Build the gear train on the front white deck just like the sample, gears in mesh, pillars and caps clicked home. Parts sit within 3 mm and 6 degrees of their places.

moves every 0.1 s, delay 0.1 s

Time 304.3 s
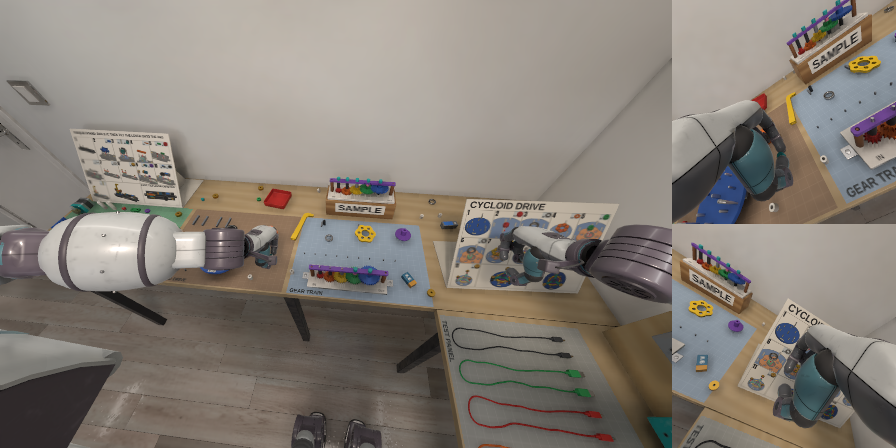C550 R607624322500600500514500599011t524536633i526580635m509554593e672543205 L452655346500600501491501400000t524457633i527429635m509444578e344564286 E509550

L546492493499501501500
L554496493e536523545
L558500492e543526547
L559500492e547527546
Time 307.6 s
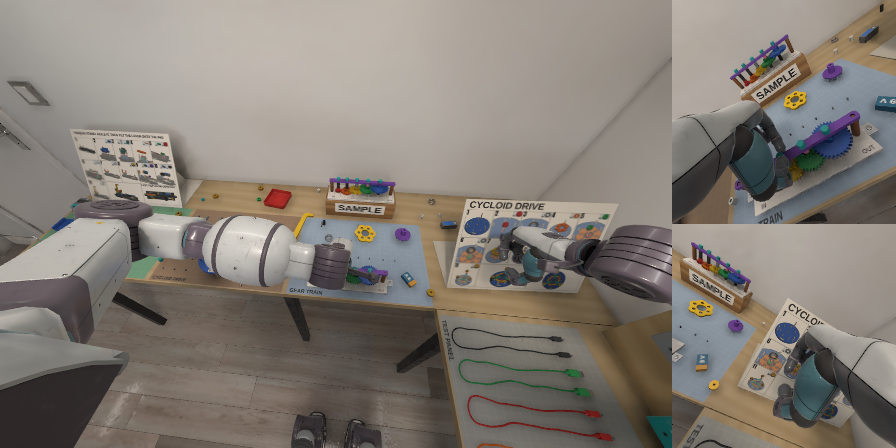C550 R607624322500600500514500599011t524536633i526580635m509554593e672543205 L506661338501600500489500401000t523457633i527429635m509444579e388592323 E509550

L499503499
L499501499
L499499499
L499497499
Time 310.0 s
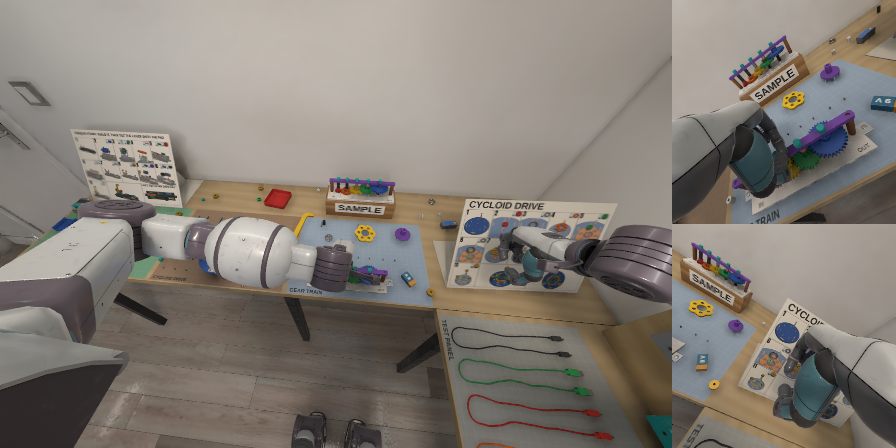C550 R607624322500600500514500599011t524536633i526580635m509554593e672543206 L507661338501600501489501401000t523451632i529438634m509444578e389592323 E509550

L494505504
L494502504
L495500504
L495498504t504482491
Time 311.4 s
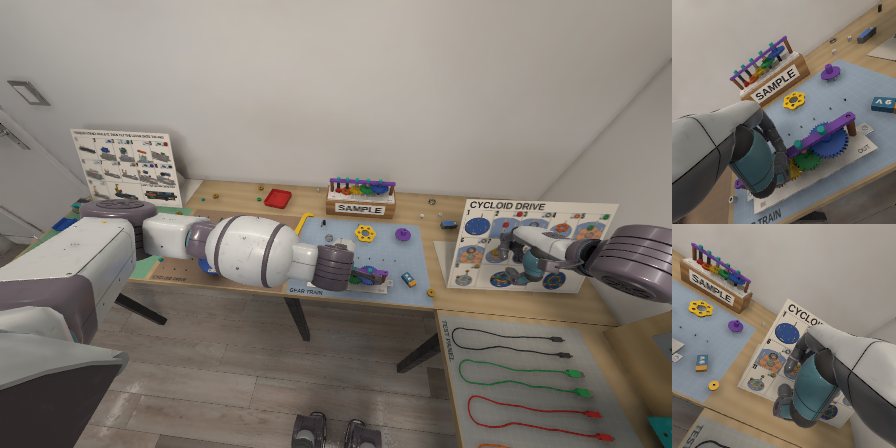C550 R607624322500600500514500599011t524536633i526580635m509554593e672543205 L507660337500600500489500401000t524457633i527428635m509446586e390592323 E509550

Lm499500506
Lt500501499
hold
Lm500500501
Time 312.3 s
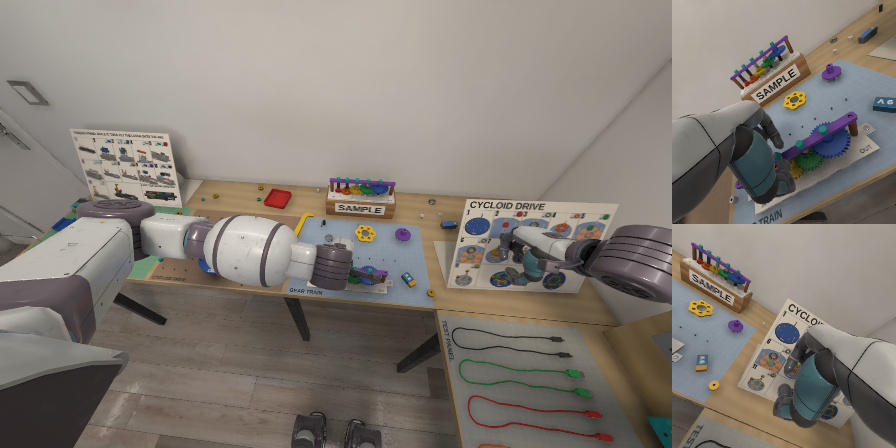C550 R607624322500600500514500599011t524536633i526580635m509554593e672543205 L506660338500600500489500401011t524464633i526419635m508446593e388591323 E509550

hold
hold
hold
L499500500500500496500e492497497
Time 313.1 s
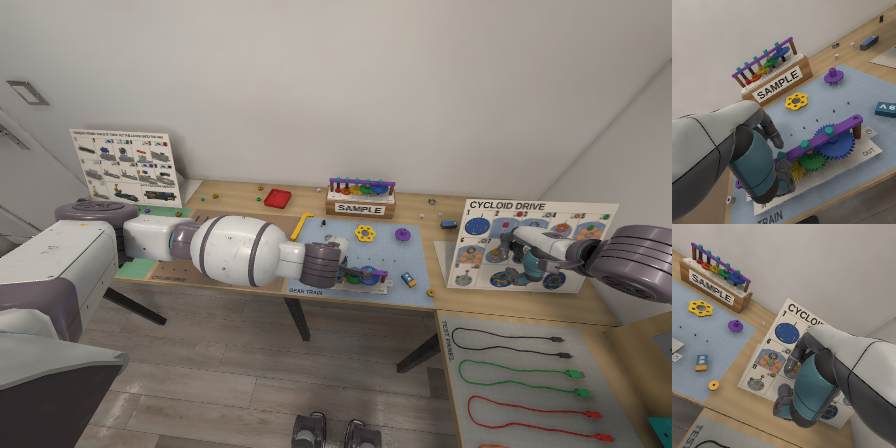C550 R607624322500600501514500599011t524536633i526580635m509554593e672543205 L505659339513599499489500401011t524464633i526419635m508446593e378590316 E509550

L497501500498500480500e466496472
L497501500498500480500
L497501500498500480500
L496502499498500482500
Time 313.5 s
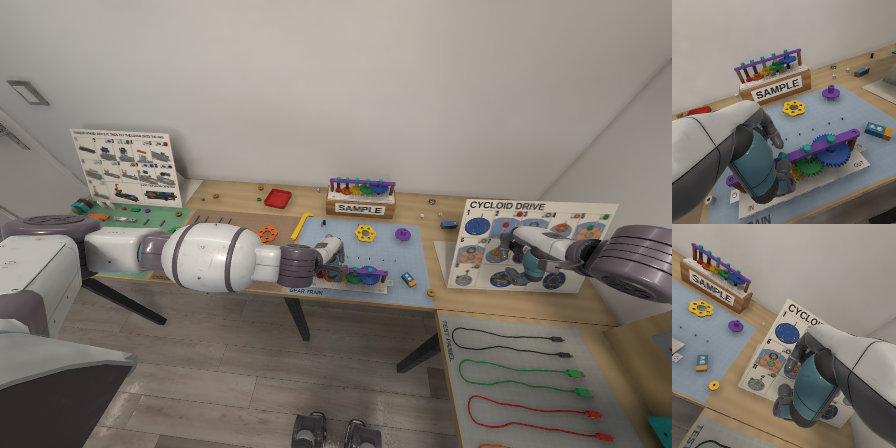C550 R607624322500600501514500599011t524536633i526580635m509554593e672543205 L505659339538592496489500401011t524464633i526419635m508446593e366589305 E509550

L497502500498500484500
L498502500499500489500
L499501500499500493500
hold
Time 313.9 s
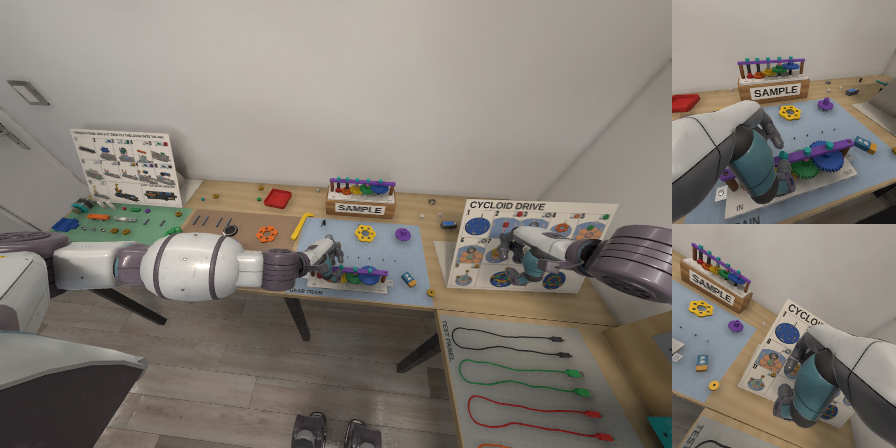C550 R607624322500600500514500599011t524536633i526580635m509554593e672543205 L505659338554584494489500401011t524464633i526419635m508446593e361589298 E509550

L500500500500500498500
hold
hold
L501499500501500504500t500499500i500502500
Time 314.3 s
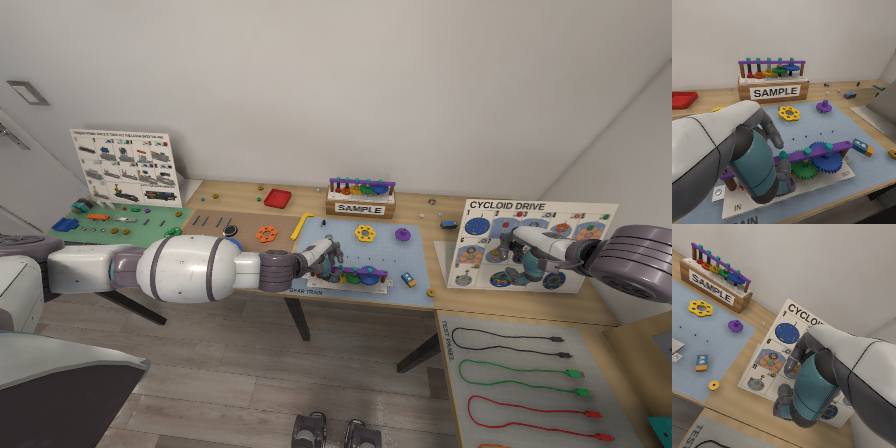C550 R607624322500600500514500599011t524536633i526580635m509554593e672543205 L505659338556582494489500401011t524464633i526419635m508446593e360589298 E509550

L502499501501500508500t500495500i501505500
hold
Li501505500
Lt500498500i500505500
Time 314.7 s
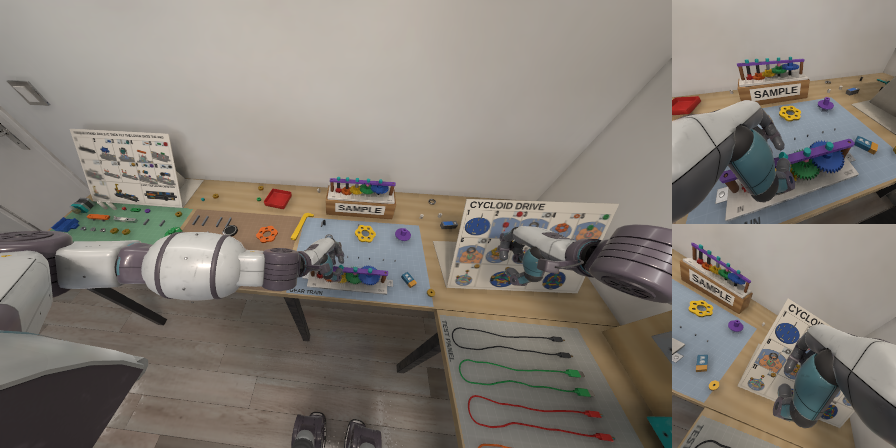C550 R607624322500600500514500599011t524536633i526580635m509554593e672543205 L505659339550586495489500401004t524460633i527424635m508446593e362589300 E509550

Lt500498500i500505500
Lt500497500i501505500
Lt500496500i500499500
Lt500499499i500501499
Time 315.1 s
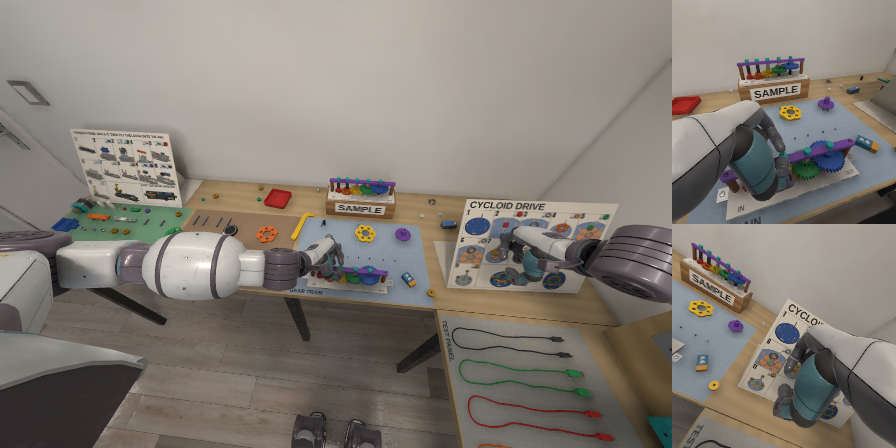C550 R607624322500600500514500599011t524536633i526580635m509554593e672543205 L505659339550586495489500401000t524458634i527429636m508446593e363589300 E509550

Lt500498498i500503498m500500497
Li501505498m500501496
Lt501497498i501505498m500500496
L500499500m500500496
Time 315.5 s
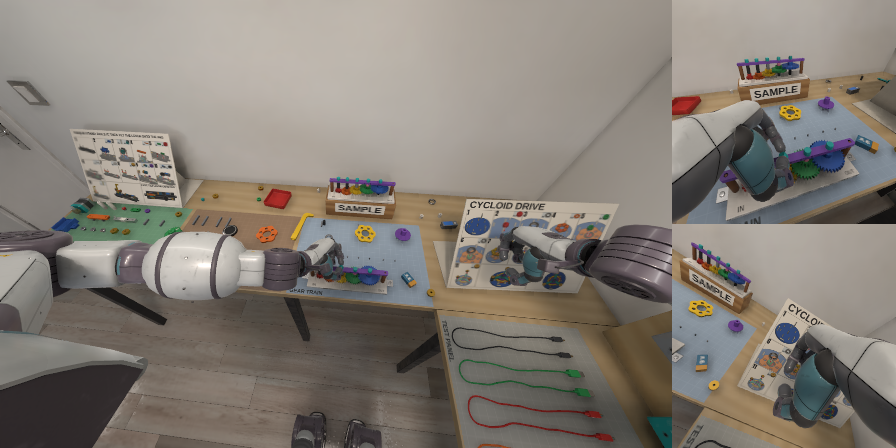C550 R607624322500600500514500599011t524536633i526580635m509554593e672543205 L505659339550586495489500401000t524458633i527429635m508446589e362589300 E509550

L500499500500500501500t500496498m500500496e501497503
L500497500500500502500i500503499m500500496e502496505
L500495500501500504500m500500496e504496507
L501495499501500508500m500500496e510498513
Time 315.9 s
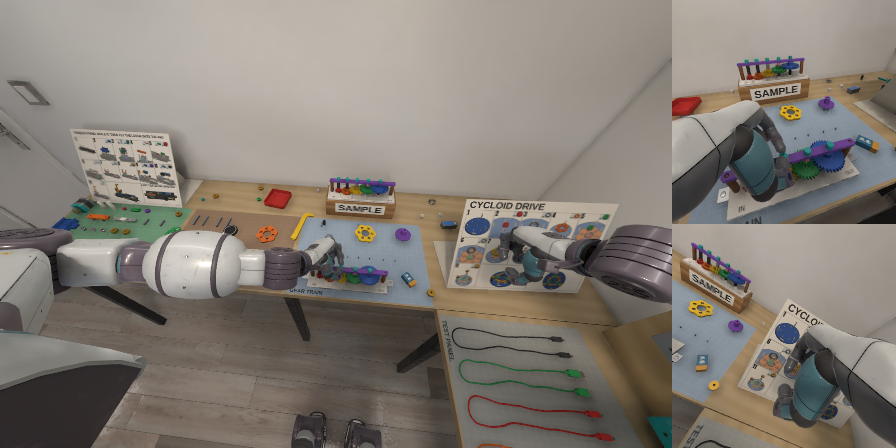C550 R607624322500600500514500599011t524536633i526580635m509554593e672543205 L505659339549587495489500401000t524458633i527429635m508446584e363588302 E509550

L503496499501500513500e517499520
L504497499502500517500t501496499m500499497e524501526
L504496500502500518500e529501528
L504497499502500519500e532501529
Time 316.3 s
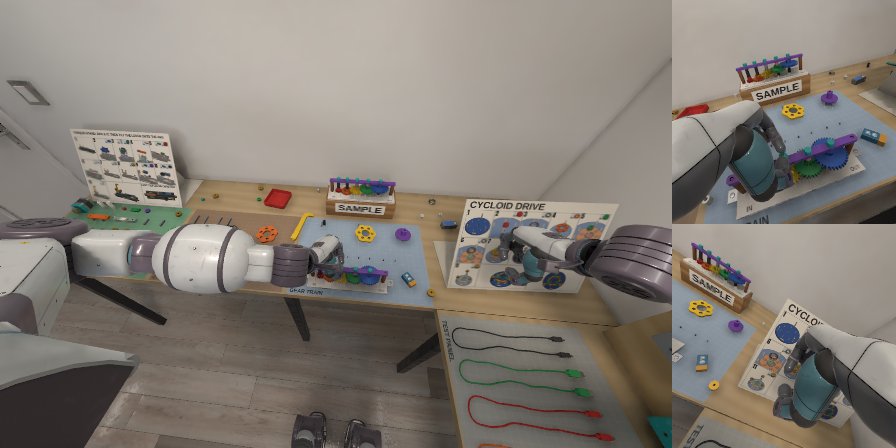C550 R607624322500600500514500599011t524536633i526580635m509554593e672543205 L505657339533595497489501401000t524458633i527429635m508445580e371588311 E509550

L503497499502500519500i501504498m500499499e535501529
L503497499502500518500
L503498499501500516500
L502498500501500512500
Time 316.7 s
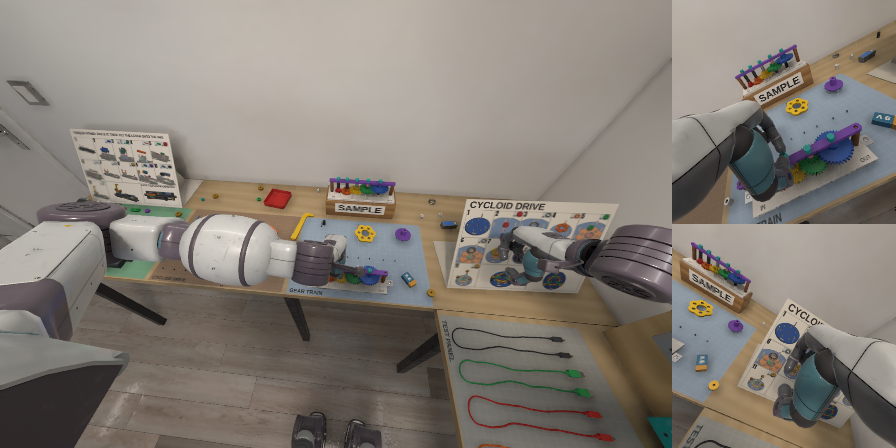C550 R607624321500600500514500599011t524536633i526580635m509554593e672543205 L505656338509600500489501401000t524458633i527429635m508444579e384589321 E509550

L501499500501500508500
hold
hold
hold
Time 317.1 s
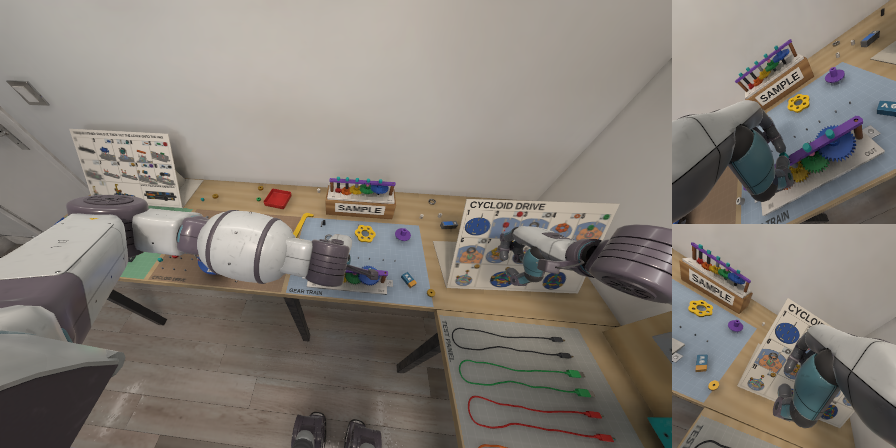C550 R607624321500600500514500599011t524536633i526580635m509554593e672543205 L505656338500600501489501401000t524458633i527429635m508444579e387589323 E509550

hold
hold
L500501500499500500500
L500503501
L500505501
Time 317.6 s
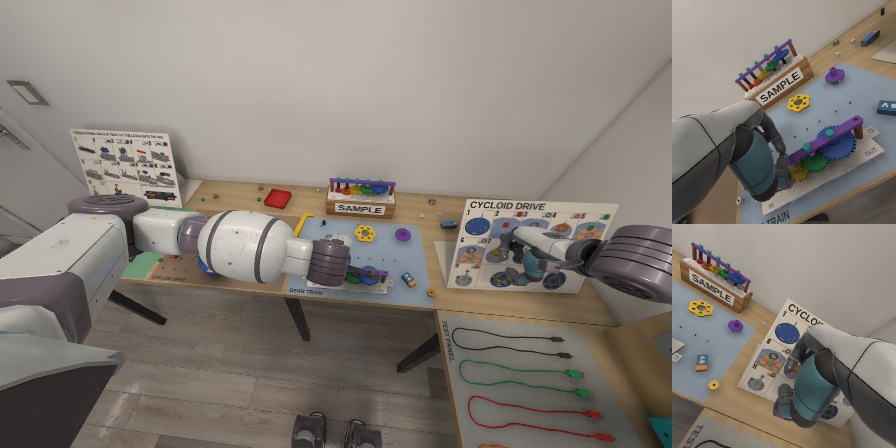C550 R607624321500600500514500599011t524536633i526580635m509554593e672543205 L505656338500600500489500401000t524458633i527429635m508444579e387589323 E509550

L500507500
L500506500
L500505500
hold
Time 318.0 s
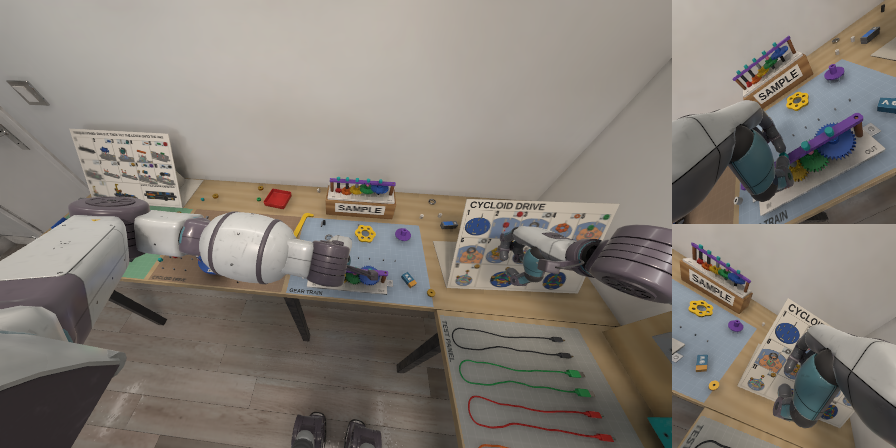C550 R607624321500600500514500599011t524536633i526580635m509554593e672543205 L505658338500600500489500401000t524458633i527429635m508444579e388590323 E509550

hold
hold
L500502500t502492496i501507497m500500501
L500504500t502487494i502511495
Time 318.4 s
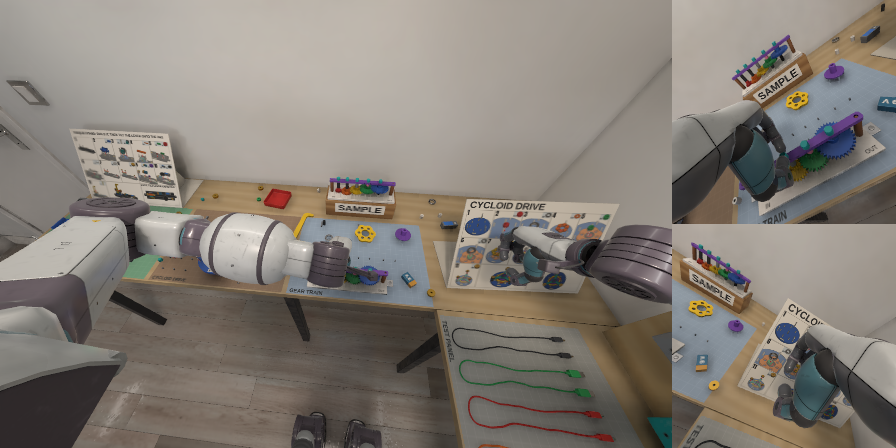C550 R607624321500600500514500599011t524536633i526580635m509554593e672543205 L505659338500600500489500401000t524457633i527429635m508444579e388590323 E509550

L500506500t502486493i502513494
L500507500e501500500
Lt502485493m500500499
hold
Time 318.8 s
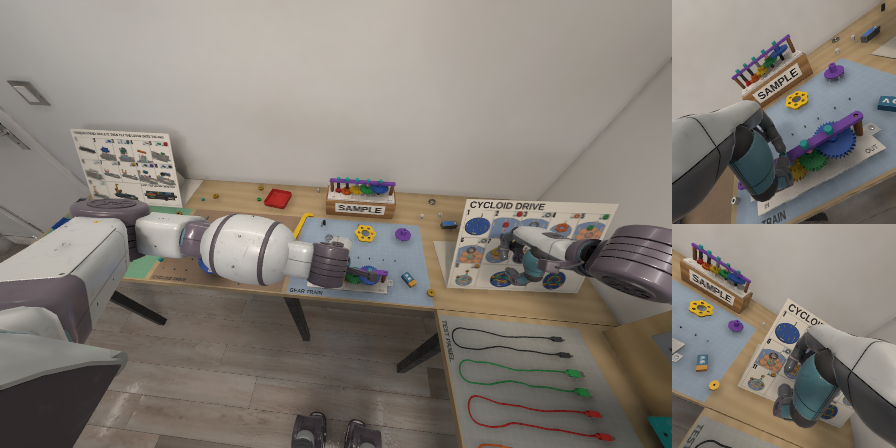C550 R607624322500600500514500599011t524536633i526580635m509554593e672543205 L505660339500600500489500401000t524458633i527430635m508444580e388590323 E509550

hold
L500503500
L500501500
L500500500
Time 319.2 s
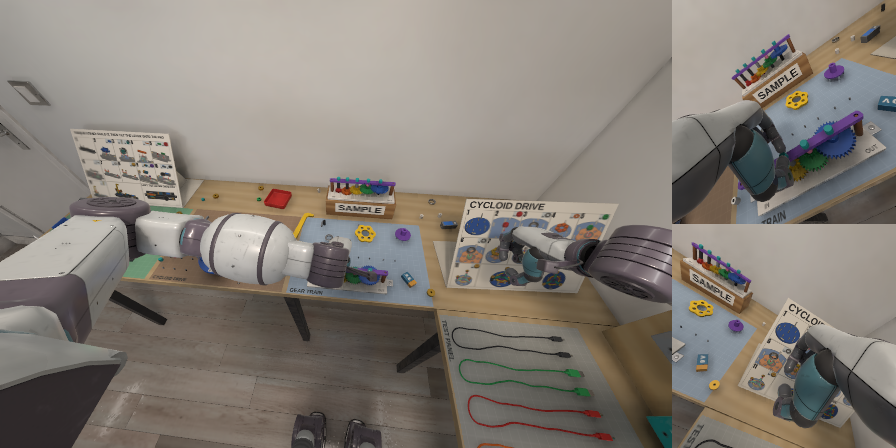C550 R607624322500600500514500599011t524536633i526580635m509554593e672543205 L505660339500600500489500401000t524457633i527430635m508444579e388590323 E509550

L500498500
hold
hold
hold
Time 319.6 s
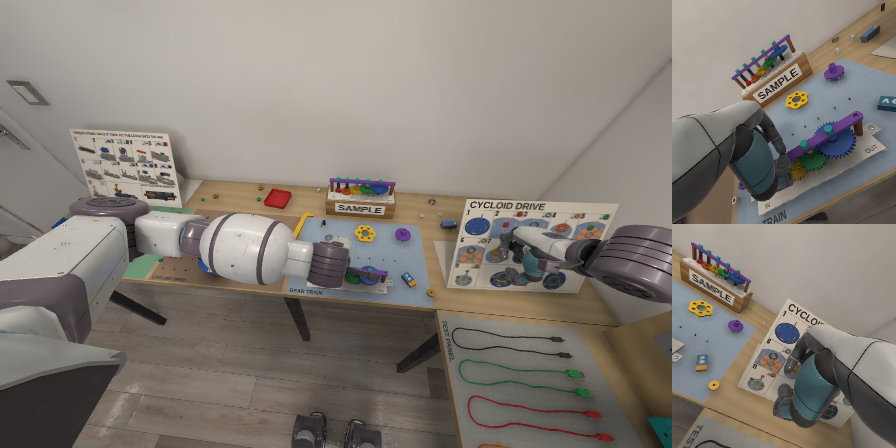C550 R607624322500600500514500599011t524536633i526580635m509554593e672543205 L505659338500600500489500401000t524457634i527430636m508444579e387590323 E509550

hold
Lt501492496i501507496
L500500500t500500499i500501500
Lt500501500i500499500
Lt500501500
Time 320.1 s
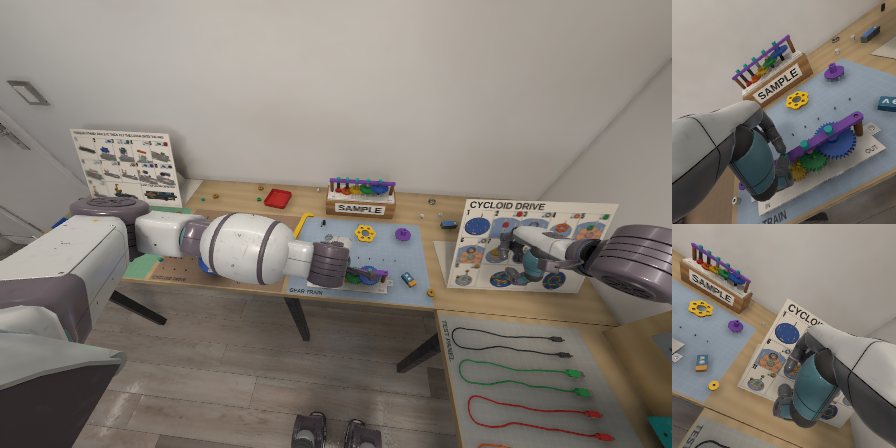C550 R607624322500600500514500599011t524536633i526580635m509554593e672543205 L505659339500600500489500401001t524458634i527430636m508444579e388590323 E509550

Lt500501500i500498500
Lt500502500i500498500
L500499500t500506500i499494500m500500501
L499496500t500508500i499492500m500501506
L496490502t500504500m500502509
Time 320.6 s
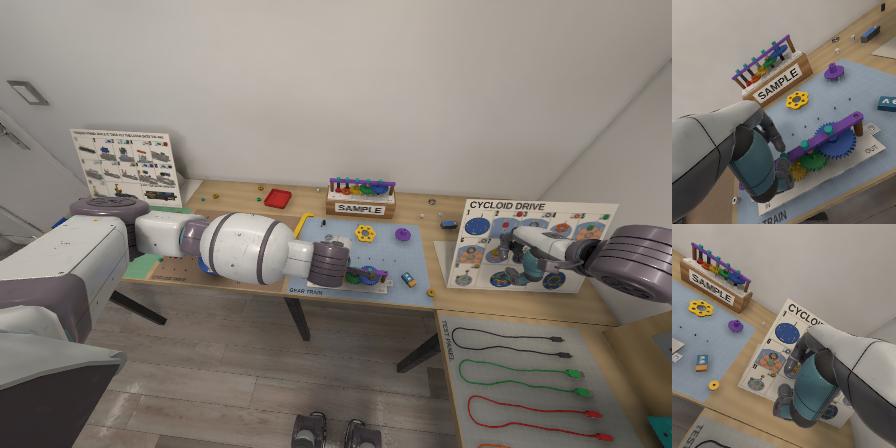C550 R607624322500600500514500599011t524536633i526580635m509554593e672543205 L505659339500600500489500401009t524463634i526424636m508445581e387590323 E509550

L491485506500499500500t500500499m500502509
L482483512t500498500m500500507e482482496
L472485517500498500500t500499500m500499505e473478491
L462489524500498500500e464476484
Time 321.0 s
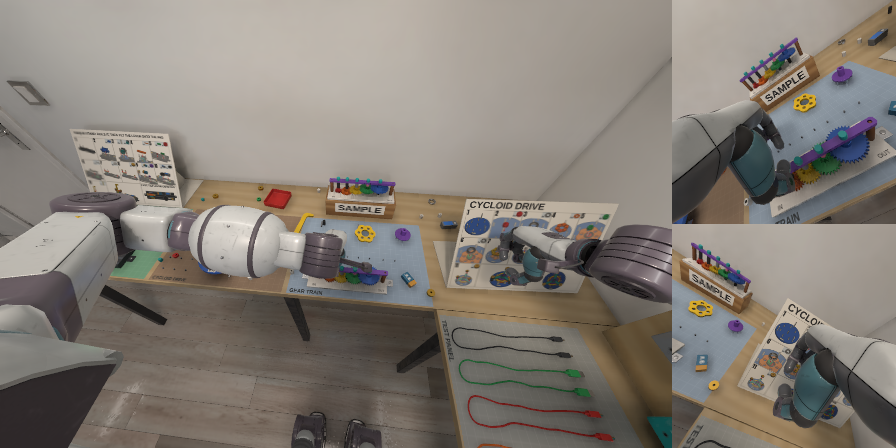C550 R607624322500600501514500599011t524536633i526580635m509554593e672543205 L498653343500600500491500400010t524464633i526420636m508446591e380584321 E509550

L455496528499498500500e460477478
L451498531500498500500m500500501e459477474
L450499531500497500500e462478473
L451500531500497500500e465479473
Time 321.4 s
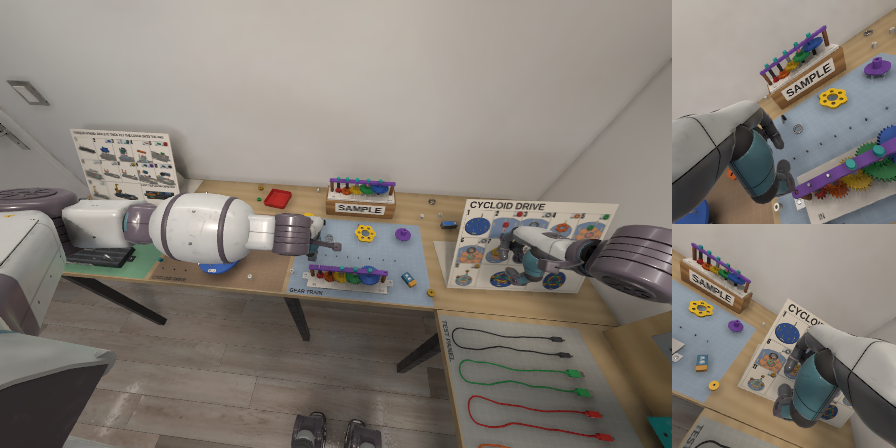C550 R607624322500600501514500599011t524536633i526580635m509554593e672543205 L479651355500600500494500400010t524464633i526420636m508446593e365574311 E509550

L451500531500497500500e469480473
L450500531500498500500e472481473
L450500531500497500500e475483475
L450501531e478485476
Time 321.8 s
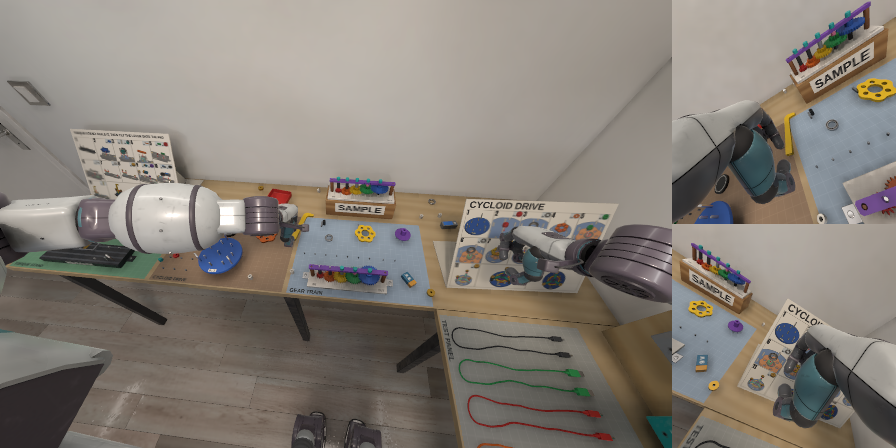C550 R607624322500600500514500599011t524536633i526580635m509554593e672543205 L459652368500600499498499400010t524464633i526420636m508446593e353567301 E509550

L450500531500497499500e481486478
L450499531501497500500e483486480
L451500530500497500500e486488483
L451499531e489490484
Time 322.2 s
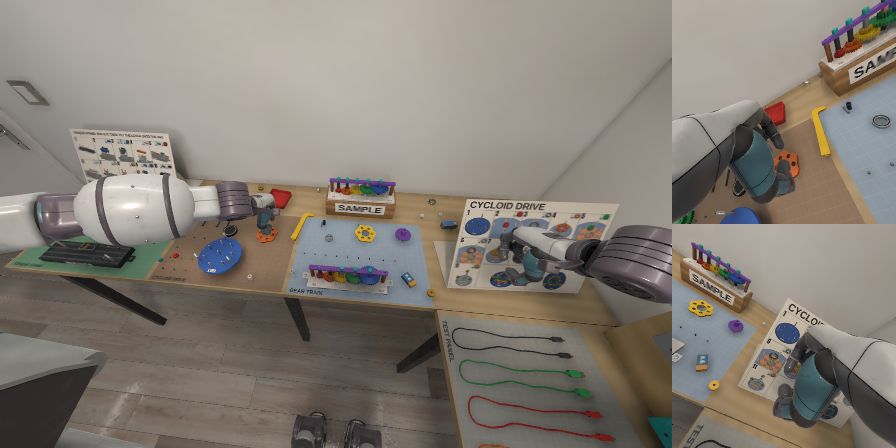C550 R607624321500600500514500599011t524536633i526580635m509554593e672543205 L439651380500600499501499400010t524464633i526420636m508446593e347561292 E509550

L450500532501497500500e491491486
L450500531501497500500e492492488
L450501530500497500500e494494492
L451500531500497500500e495495494
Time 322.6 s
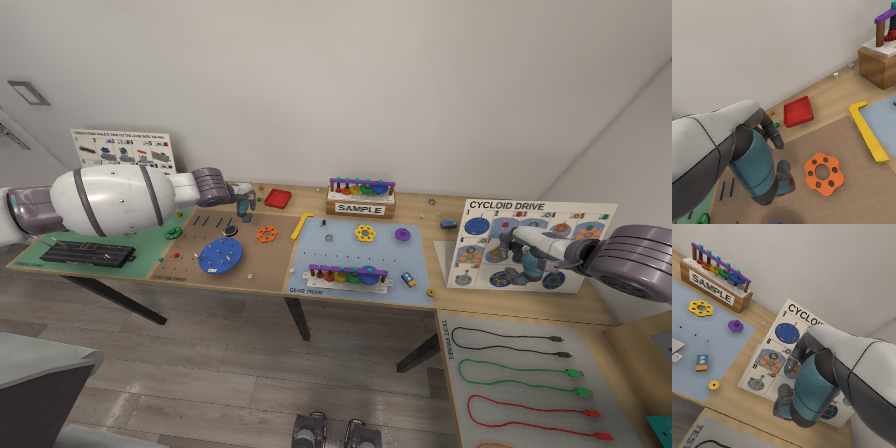C550 R607624322500600500514500599011t524536633i526580635m509554593e672543205 L418652393500600499505499400010t524464633i526420636m508446593e344558288 E509550

L451500531e497496496
L450500531501498500500e498496497
L450499531501497500500e500497500
L451500531501497500500e502499503
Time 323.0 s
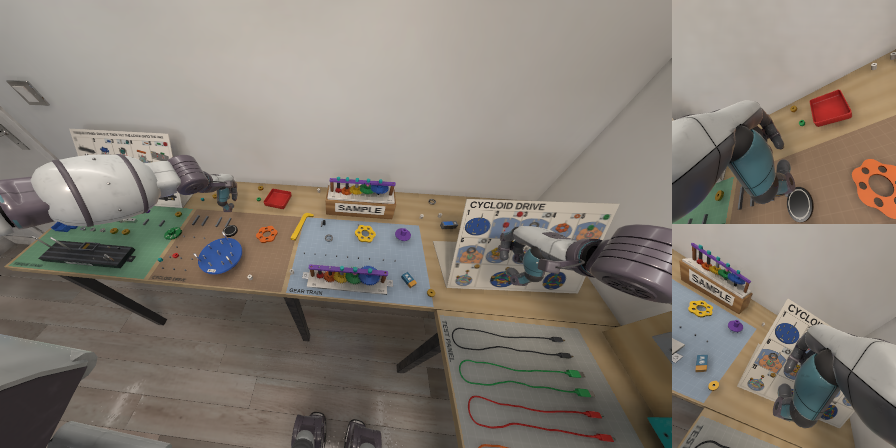C550 R607624322500600500514500599011t524536633i526580635m509554593e672543205 L398651405500600499508499400010t524464633i526420636m508446593e343556287 E509550

L451500531501497500500e503500506
L451500530500497501500
L451501530500497501500
L451499532501497500500
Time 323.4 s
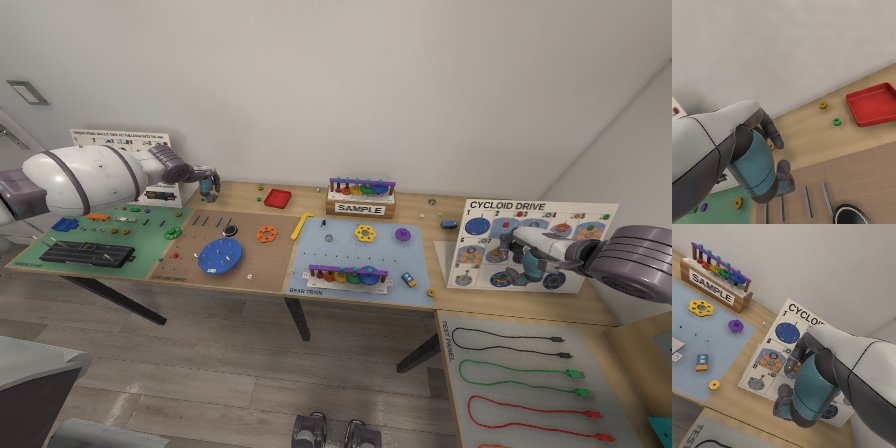C550 R607624321500600500514500599011t524536633i526580635m509554593e672543205 L378651418500600499512499401010t524464633i526420636m508446593e345557290 E509550

L451501531
L453503529501498500500
L456505527501498501500e514505519
L464511522500497501500e515507519
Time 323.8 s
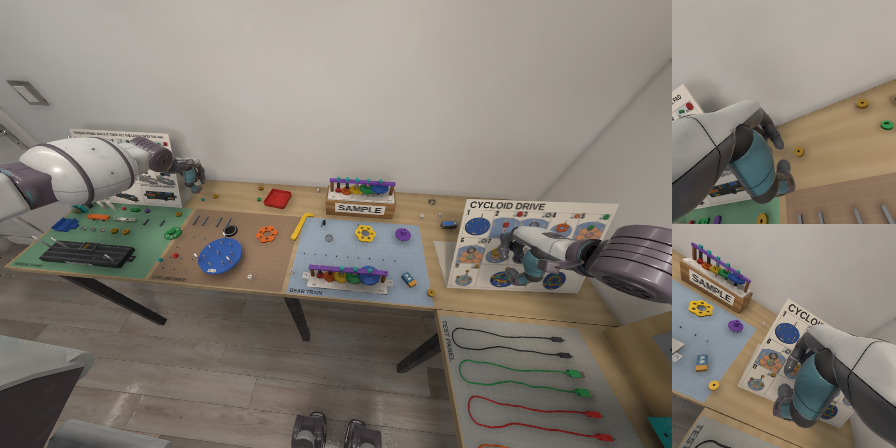C550 R607624322500600500514500599011t524536633i526580635m509554593e672543205 L358653430501600499515499401010t524464633i526420636m508446593e350559297 E509550

L473517517e515510518
L485523509
L492520505
L497513502
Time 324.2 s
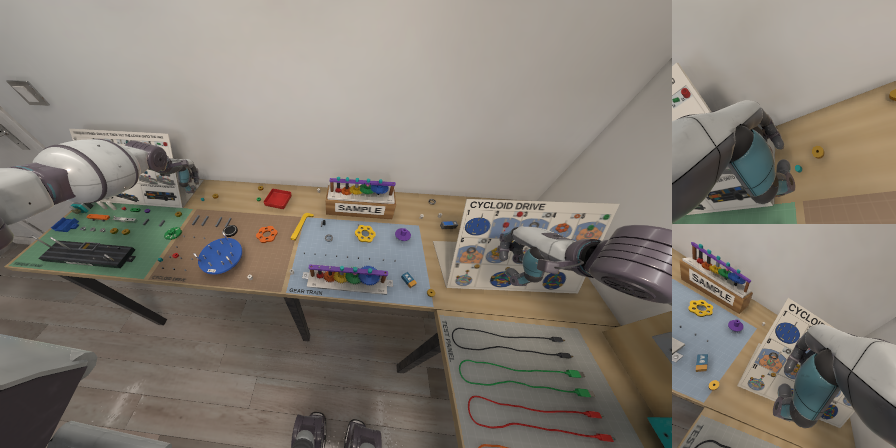C550 R607624321500600500514500599011t524536633i526580635m509554593e672543204 L350659435501600499517499401010t524464633i526420636m508446593e354564303 E509550

L500509500
hold
hold
hold
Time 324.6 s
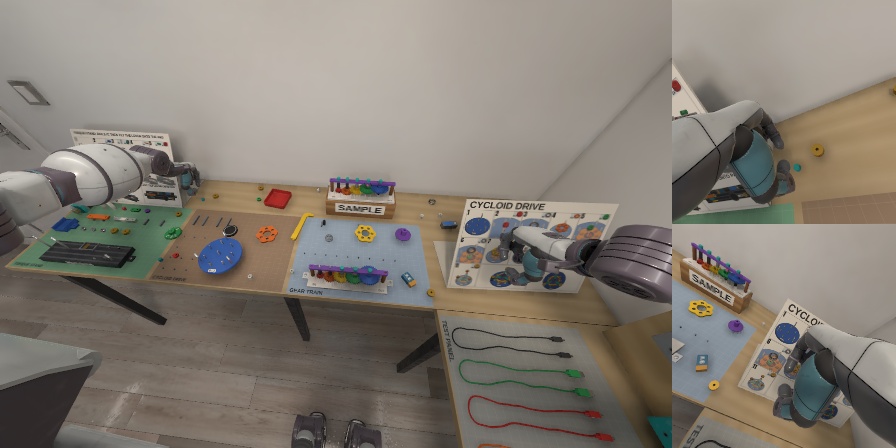C550 R607624322500600500514500599011t524536633i526580635m509554593e672543205 L350662435500600499517499401010t524464633i526420636m508446593e355565304 E509550

hold
L500503500
L500506500
L499516499501500500500
L499524499
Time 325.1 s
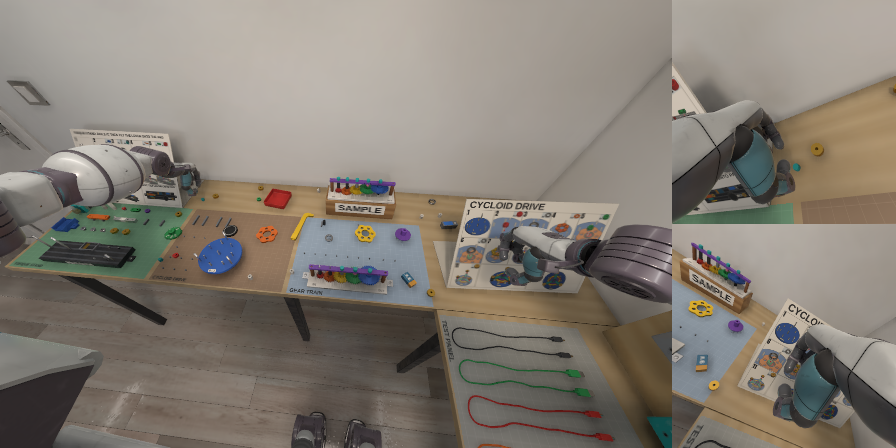C550 R607624322500600500514500599011t524536633i526580635m509554593e672543205 L350663435500600499517499401010t524464633i526420636m508446593e356566304 E509550

L499531499
L500529500
L500524500
L499517500
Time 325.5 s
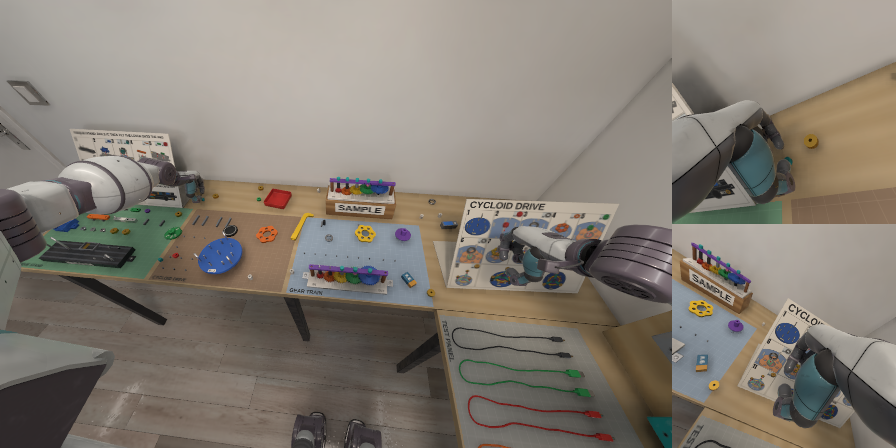C550 R607624321500600500514500599011t524536633i526580635m509554593e672543205 L350675435500600500517500401010t524464633i526420636m508446593e360572306 E509550

L500510500
hold
L500504499
L500504499500500500500
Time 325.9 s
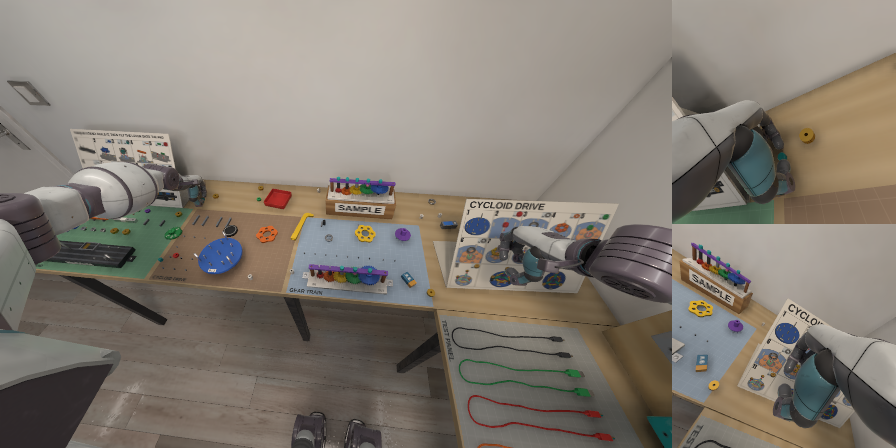C550 R607624322500600500514500599011t524536633i526580635m509554593e672543205 L350678436500600500517500401010t524464633i526420635m508446593e361574307 E509550

hold
hold
L500501499t500499500i500501501
L500499499t500495500i500504501
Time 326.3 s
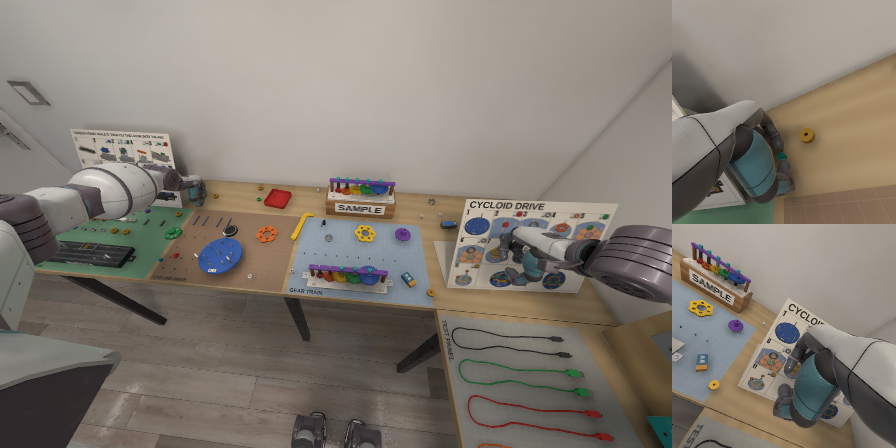C550 R607624322500600500514500599011t524536633i526580635m509554593e672543205 L350678435500600501517501401010t524463633i526420635m508446593e360574307 E509550

hold
L500499500i500505500
Lt500498500i501505500
Lt500498500i501505500
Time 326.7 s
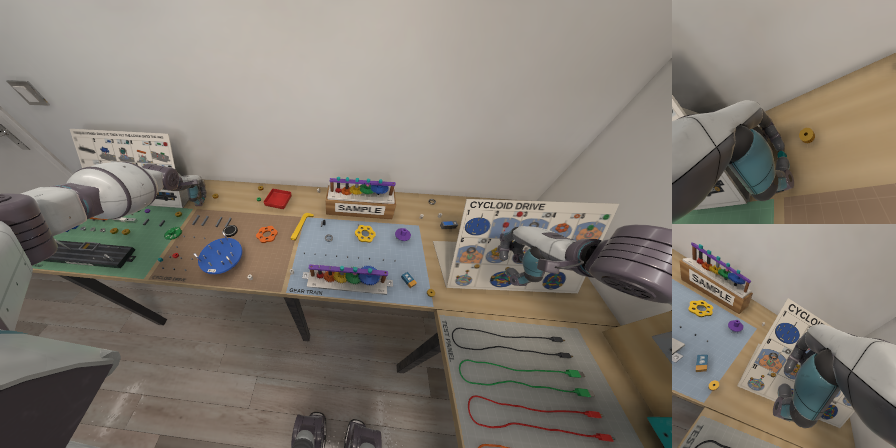C550 R607624321500600500514500599011t524536633i526580635m509554593e672543205 L350678435500600500517500401002t524459634i527426636m508446593e360573306 E509550

Lt500497500i501505500
Lt500500499i500501499m500500499
Lt500498498i500502498m500500496
Lt501498498
